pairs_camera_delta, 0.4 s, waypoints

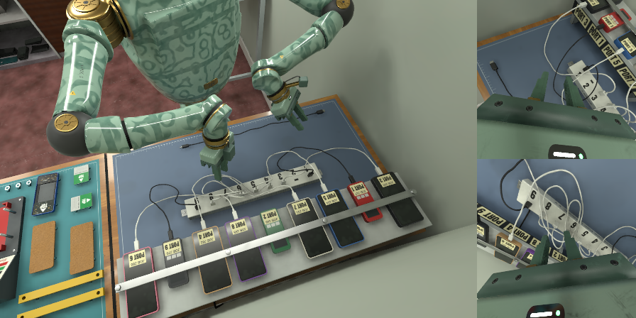R -52 39 739, 4 70 72, 42 -66 62, 29. L 211 -122 829, 64 60 48, -42 80 -43, 32. Base. Camera 832, -1 -47 -88

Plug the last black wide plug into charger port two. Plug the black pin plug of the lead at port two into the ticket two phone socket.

R: position x=-51 y=-64 z=+66 rotation rx=+8.2 ry=-26.9 rz=-1.0 | L: position x=+39 y=-50 z=+58 rotation rx=+0.3 ry=-8.5 rz=-16.9 | base forward=+0 left=+0 turn_left=+0.0
